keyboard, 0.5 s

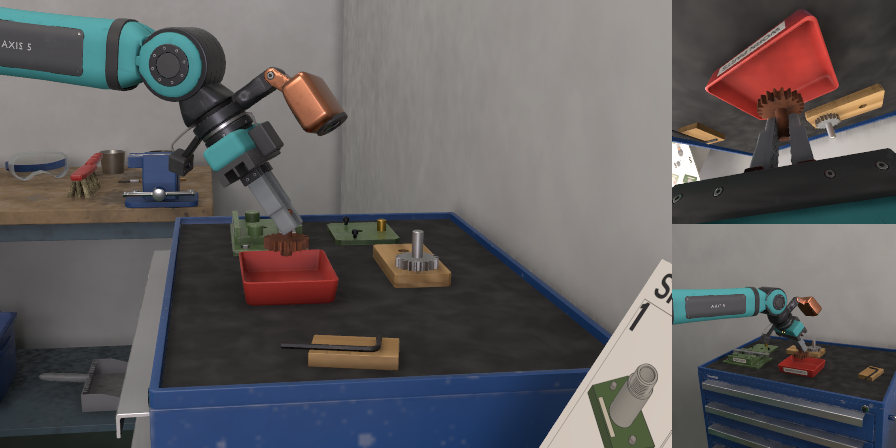R -55 232 1012, 56 82 -12, 20 0 98, 13. Camera 1277, 0 23 97, 100 -1 0

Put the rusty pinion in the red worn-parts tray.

> f29 s1 x13
